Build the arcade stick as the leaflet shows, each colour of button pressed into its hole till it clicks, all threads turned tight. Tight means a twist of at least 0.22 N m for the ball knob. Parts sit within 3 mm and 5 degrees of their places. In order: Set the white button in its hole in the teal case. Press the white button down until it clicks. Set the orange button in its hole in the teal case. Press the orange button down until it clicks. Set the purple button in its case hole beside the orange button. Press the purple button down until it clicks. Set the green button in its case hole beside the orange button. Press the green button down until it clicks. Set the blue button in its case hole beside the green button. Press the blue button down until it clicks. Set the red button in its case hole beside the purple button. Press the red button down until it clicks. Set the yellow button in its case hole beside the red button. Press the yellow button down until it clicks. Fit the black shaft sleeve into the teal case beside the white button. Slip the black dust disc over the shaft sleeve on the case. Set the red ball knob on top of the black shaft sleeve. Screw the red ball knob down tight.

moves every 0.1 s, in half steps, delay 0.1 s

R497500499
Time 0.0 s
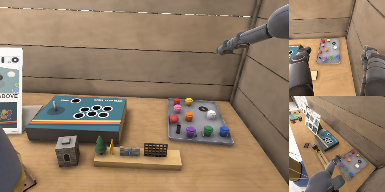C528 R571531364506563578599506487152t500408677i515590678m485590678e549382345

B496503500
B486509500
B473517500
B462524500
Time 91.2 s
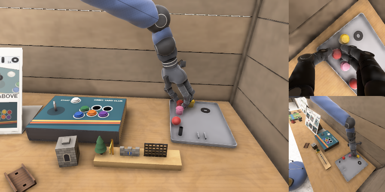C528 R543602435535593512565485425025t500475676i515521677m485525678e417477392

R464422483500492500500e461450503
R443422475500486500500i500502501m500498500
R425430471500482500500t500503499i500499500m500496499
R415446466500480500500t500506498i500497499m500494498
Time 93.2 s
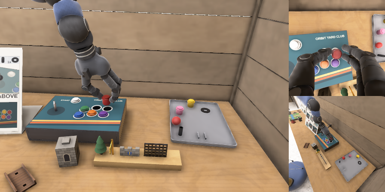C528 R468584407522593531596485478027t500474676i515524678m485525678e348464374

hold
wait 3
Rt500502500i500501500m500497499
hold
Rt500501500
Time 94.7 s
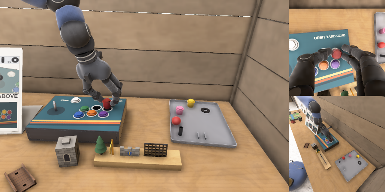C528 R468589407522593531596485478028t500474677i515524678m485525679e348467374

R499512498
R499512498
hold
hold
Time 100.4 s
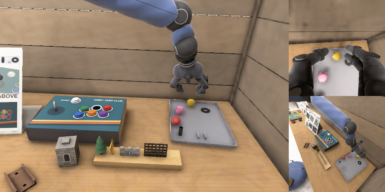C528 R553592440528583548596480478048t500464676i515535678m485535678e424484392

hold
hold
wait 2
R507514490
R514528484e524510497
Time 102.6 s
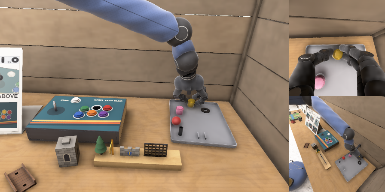C528 R555603438528583549596480478020t500479675i515516675m485527678e428489391

Rt500497501i500507502m500495499
Ri500506502
hold
R499494496t500502500i500501501
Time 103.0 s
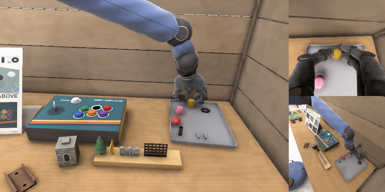C528 R555603438528583549596480478027t500475676i515523677m485525678e428489391

R495468495
R486440494500502500500
R465422487500506500500
R443422481500508500500t500503499i500499500m500496499e431448507
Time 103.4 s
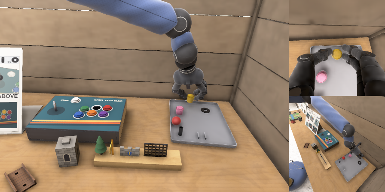C528 R551593437529583548595480476027t500475676i515523678m485525678e422484392

R425430476500510500500
R415442472500512500500
R408458470500514500500
R402472470500516500500t500502500e388470486
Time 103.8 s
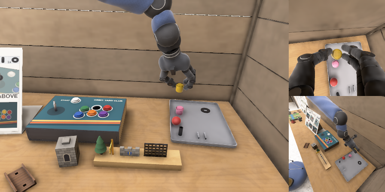C528 R534580432533582546593480469026t500475676i515523678m485525678e400474391

R400486468500516500500t500501500i500501500m500497499e388474480
R397496467498516501500
R397500467498516501500
R396504465498516501500i500501500m500498500
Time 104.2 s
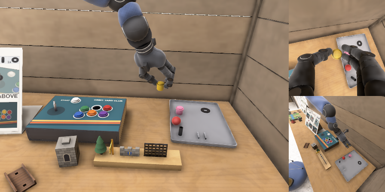C528 R513578425538583542589480458027t500475677i515523678m485525678e376470386

R397500467500516500500t500501500e387488459
R395500467500516500500e389484453
R397500467498516501500e392488450
R397500467498516501500
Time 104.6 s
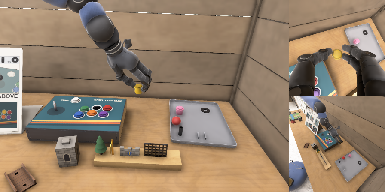C528 R491578418542583537583481448028t500475677i515524678m485526678e352467376

R397500467500516500500e395490438
R397502467499516498500
R400504468499516498500
R404512469498514501500
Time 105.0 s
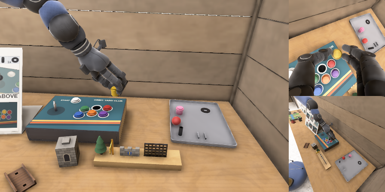C528 R469579411547582532577480439028t500475677i515524678m485526678e330466361

R424526476498510501500
R449536481500506500500i500501500e462512467
R474528489500504500500
hold
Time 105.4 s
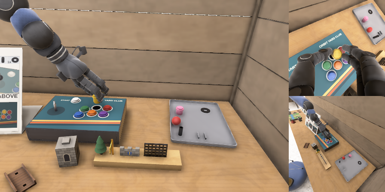C528 R458584408548582530573480435028t500475677i515525678m485525678e321467353

hold
R499500498
hold
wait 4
R501510498
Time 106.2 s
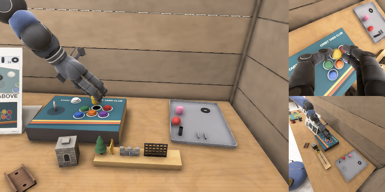C528 R457585408548583529573480435028t500475677i515525678m485526678e320467353

R501518498
R501520498
R499516498
R499514496
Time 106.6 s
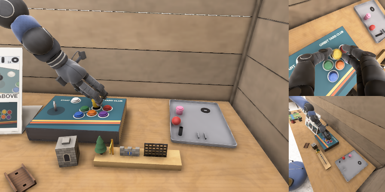C528 R458588408548583529573480435028t500475677i515525678m485526678e321471353

R499512498
R499510498
R499510498
hold
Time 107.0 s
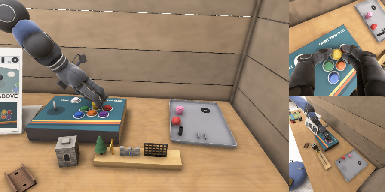C528 R458591408548583529573480435028t500475677i515525678m485525678e321473353

hold
R501500496
hold
hold
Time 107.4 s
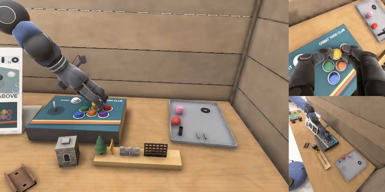C528 R458591408548583529573480435028t500474677i515525678m485525678e321473353

hold
Rt500501500m500499500
Rt500500499m500499500
Rt500498500i500502500m500502500
Rt500497500i500503500m500503500
Rt500496500i500505500m500505500
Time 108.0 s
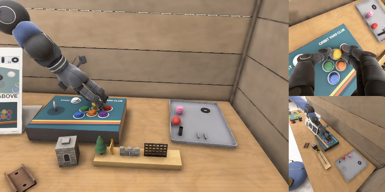C528 R458591408548583529573480435030t500473677i515526678m485526679e321473353

Rt500495500
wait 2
Rt500498500
R499500498
hold
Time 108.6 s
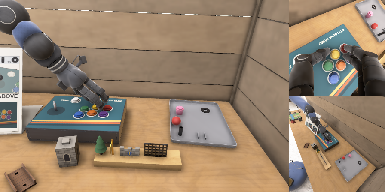C528 R458591408548583529573480435040t500468677i515530678m485531679e321473353

hold
R498486501
R497464503503504503500
R494456508510512506500e504448505
R490472515515520510500t500501500e507458509
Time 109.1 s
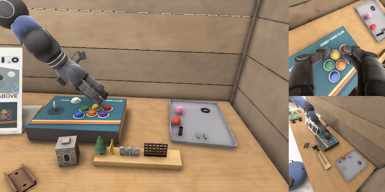C528 R457585409548583530571484432041t500467677i515530678m485531679e321467354

R487490520518524512500e505474505
R487500518515522510500
R489504513513516509500
R492512509510510506500
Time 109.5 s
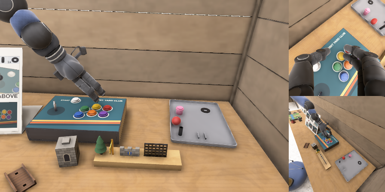C528 R454585413546583532561497421040t500468677i515530678m485531679e322463354

R497522503505506503500
R499528498
R499522498
R498514499
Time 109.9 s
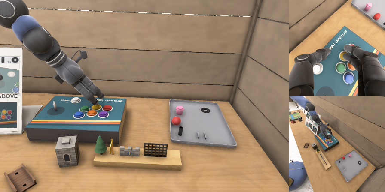C528 R454588414546583532558499419039t500468677i515530678m485530678e322466355

hold
hold
R514490492501500502500t500505500i500495500m500496501
R533472484499500502500e526478524
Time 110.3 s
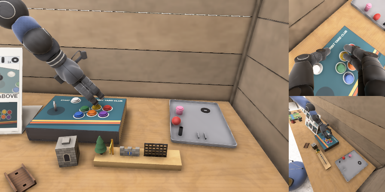C528 R455588414546583531559498419038t500469677i515529678m485530678e323466355

R564474478496502499500t500505500m500495500e543478542
R585486470491502498500i500499500m500498500
R596498466489502499500t500508498i500494499m500493498
R599498468487502498500t500502500i500499500m500498500
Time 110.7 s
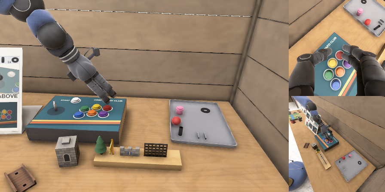C528 R471585409547584526558493419026t500476676i515525678m485525678e334464365

R598500466487502498500t500507498i500495499m500494499
R598498466487502497500t500497501i500501501m500501501e579512552
R598498466489504497500e580510548
R596500466489504497500
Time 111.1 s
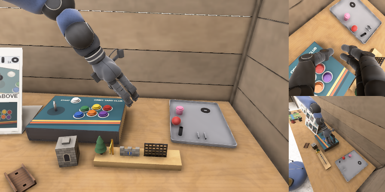C528 R492585402549585517556484419023t500477676i515523678m485522678e350467375

R597500466487502497500
R598498466487502497500
R598500466489502499500e585520536
R598500466489502497500e586520532
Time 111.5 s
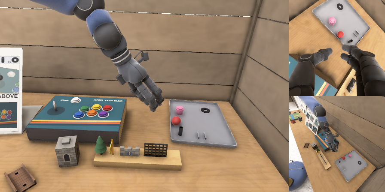C528 R513585395551586508554476420026t500475677i515524678m485523678e368471383

R595510467489502497500
R587522469489502499500
R568534477493502498500
R547538483
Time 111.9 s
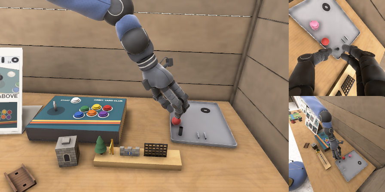C528 R532589389552586501553469421026t500475677i515524678m485523678e384478388

R522526490499500498500
hold
R499500496500500500500
R499500496
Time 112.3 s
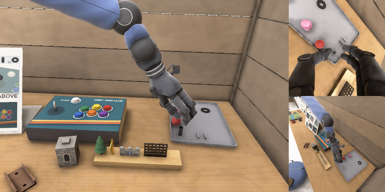C528 R535592388552585501552468421026t500475677i515524678m485523678e387482388

hold
hold
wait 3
R503524497
R508546498t500504500i500495500m500495500
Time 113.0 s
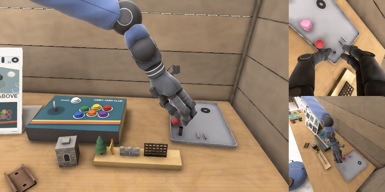C528 R535594388552585500552468421026t500475677i515524678m485523678e387483388

R506554498t500505500i500494500e516534499
R501546498t500505500i500494500m500494500e510526499
R499526496t500505500i500494500m500494500
Rt500505500i500494500m500494500
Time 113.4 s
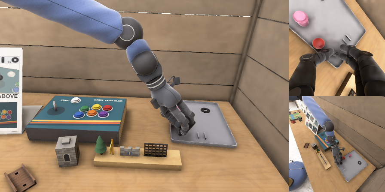C528 R536603388552585500552468421013t500481677i515517678m485517678e389489388

Rt500505500i500494500m500494500
Rt500505500i500494500m500494500
Rt500499500i500494500m500499500
Rt500502499i500498499m500497498
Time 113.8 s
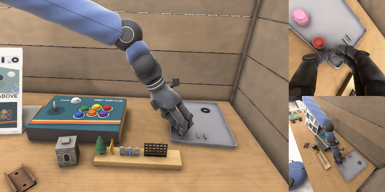C528 R535603388552585500552468421005t500484677i515510679m485514679e389489388

Rt500505498i500498498m500494497
Rt500509497i500497498m500493497
Ri500497498m500493497
Rt500508497i500497499m500492497
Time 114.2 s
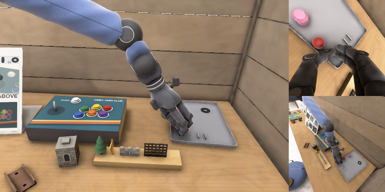C528 R535603388552585500552468421002t500486676i515507676m485514679e389489388

R501496498m500491497
R499480498
R498460499
R483440499500494500500
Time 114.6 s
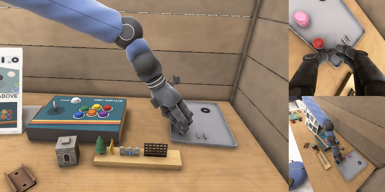C528 R535599388552585501552468421000t500487676i515505676m485514679e388486388

R466428499500490500500
R441424504500482500500e437450489
R423426505500476500500e422444483
R409434507500472500500
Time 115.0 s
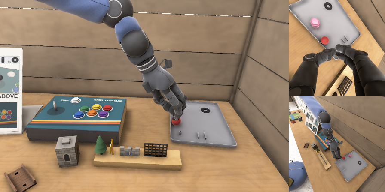C528 R524584389552585507562468428000t500487676i515505676m485514679e375475386

R402446505500470500500
R398460506500470500500
R393474510500468500500
R391488510500466500500e411480457
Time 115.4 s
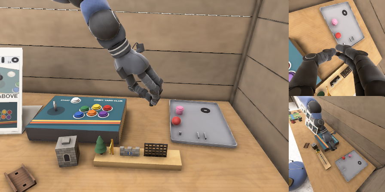C528 R502574392549585519576468444000t500487676i515505676m485514679e355469378

R388496509500464500500
R388500509501466502500
R388500509501466502500
R388500509500466500500
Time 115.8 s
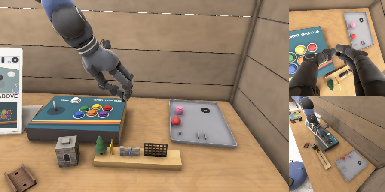C528 R478574394543585531588468465000t500487676i515505676m485514679e337466367

R388500509500464500500e428482445
R390500508500464500500
R390500508501466502500
R388502509501466502500
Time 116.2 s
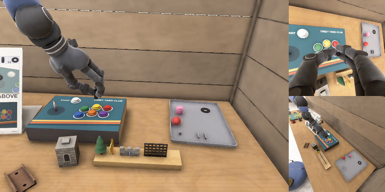C528 R454574397534585540594468489000t500487676i515505676m485514679e321464353

R387500511501464502500e444484443
R391500510500464500500e449480444
R396500509500468500500
R410512507501474502500
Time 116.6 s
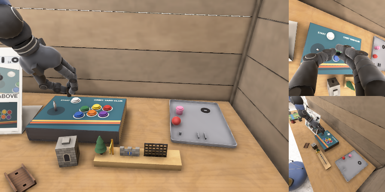C528 R430574400523585547594467513000t500487676i515505676m485514679e309461340

R433520505501480502500
R463518502
hold
hold
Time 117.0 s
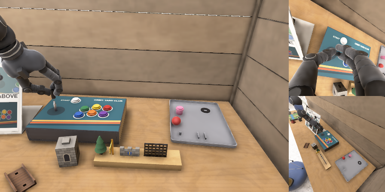C528 R421577401518585549592468521000t500487676i515505676m485514679e304463335

hold
Rt500506498m500489496
hold
hold
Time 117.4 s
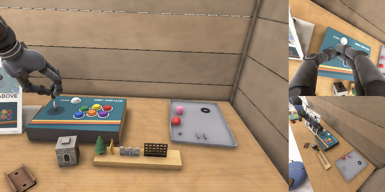C528 R421577401518585549593468521000t500486676i515505676m485514679e305463335

hold
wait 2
R501508496
R500516494
R498518494
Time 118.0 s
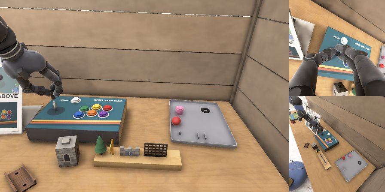C528 R421579400518585549593468521000t500486677i515505676m485514679e305464335

R499518496500498500500
R499520498e501516504
R501524498e501518504
R499526498e500520500
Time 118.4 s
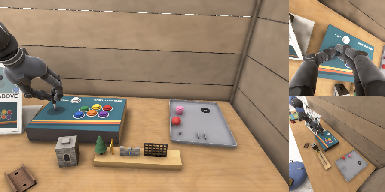C528 R421583400518585549592468522000t500486677i515505676m485514679e305468335

R499528498e497530497
R499530498e496534495
R501528496e499530496
R499516496e497516497
